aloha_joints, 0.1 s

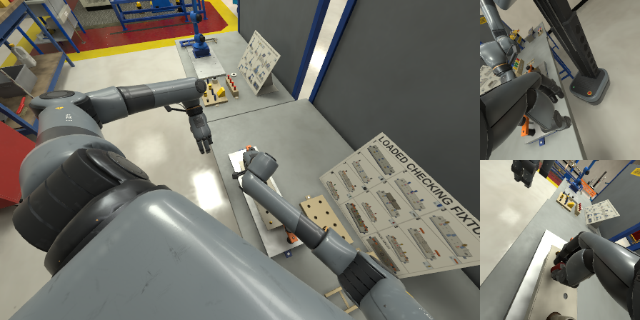R joints 35 2 -73 82 8 -59 43, 441 216 87, 0 0 -100, 72 69 0, 10, tips 17 32 123, 24 58 125, 6 58 124, -14 42 56. L joints 16 79 -32 92 114 -87 -114, 401 430 144, 0 1 -100, 50 87 1, 42, tips 17 -17 124, 26 -76 125, 6 -76 124, -13 -40 66. Torso joints 836. Base. Camera 109 39 728, 46 31 -83, 56 -83 0
[0.275, 1.380, -0.556, 1.603, 1.987, -1.524, -1.981, 0.44, 0.017, -0.017, 0.124, 0.026, -0.076, 0.125, 0.006, -0.076, 0.124, -0.013, -0.040, 0.066, 0.603, 0.043, -1.269, 1.431, 0.147, -1.024, 0.749, 0.10, 0.017, 0.032, 0.123, 0.024, 0.058, 0.125, 0.006, 0.058, 0.124, -0.014, 0.042, 0.056, 0.836, 0.000, 0.000, 0.000]

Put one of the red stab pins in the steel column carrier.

[0.276, 1.379, -0.556, 1.600, 1.987, -1.525, -1.982, 0.44, 0.018, -0.017, 0.124, 0.026, -0.077, 0.125, 0.006, -0.076, 0.124, -0.013, -0.040, 0.066, 0.600, 0.041, -1.272, 1.423, 0.145, -1.018, 0.751, 0.00, 0.019, 0.049, 0.118, 0.023, 0.048, 0.121, 0.006, 0.051, 0.120, -0.013, 0.042, 0.056, 0.836, 0.000, 0.000, 0.000]
